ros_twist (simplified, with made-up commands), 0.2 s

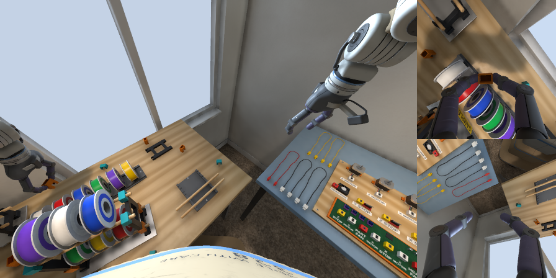R 417 -270 1106, 17 0 -99, -28 96 -5, 52, tips 0 -34 146, 0 34 147. L 304 598 917, -6 19 -98, 99 9 -5, 19, tips 0 16 145, 0 -19 146. Base. Camera 98 4 1400, 67 2 -74, 3 -100 0

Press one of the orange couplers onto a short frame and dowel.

right_twist: {linear: {x: 0.000, y: 0.000, z: 0.000}, angular: {x: 0.00, y: 0.00, z: 0.00}}
right_gripper: {position: 0.052}
right_thumb: {thumb_x: 0.000, thumb_y: 0.000, thumb_z: 0.000}
right_index: {index_x: 0.000, index_y: 0.000, index_z: 0.000}
left_twist: {linear: {x: -0.102, y: 0.248, z: -0.023}, angular: {x: 0.23, y: 0.08, z: 0.86}}
left_gripper: {position: 0.004}
left_thumb: {thumb_x: 0.000, thumb_y: 0.000, thumb_z: 0.000}
left_index: {index_x: 0.000, index_y: 0.000, index_z: 0.000}
cmd_vel: {linear: {x: 0.000, y: 0.000}, angular: {z: 0.00}}
